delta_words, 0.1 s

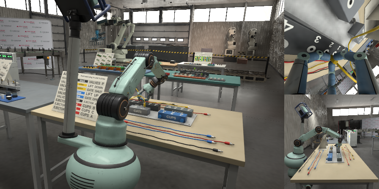R -11 433 1520, -64 75 15, -72 -66 23, 12, tips 0 -12 132, 12 7 132, -13 8 132. Base. Camera 510, 1 25 97, 100 -3 0

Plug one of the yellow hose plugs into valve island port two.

R right 0 close 12t500500500i487498491m515497490 B500500500
